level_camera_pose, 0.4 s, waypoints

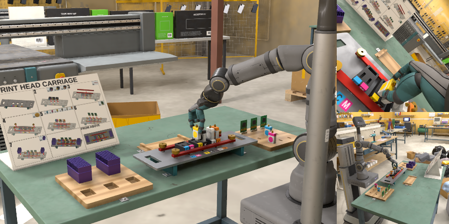R 93 452 1435, 0 100 -1, -58 0 82, 14, tips 13 21 104, 12 57 105, 6 37 53. Base. Camera 1390, 0 26 97, 100 1 0
R523613609500600499442500582014t500500500i500500500m500500500 B500500500

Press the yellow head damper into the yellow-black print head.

R524615609499600500442499582000t502526491i505473489m500500499
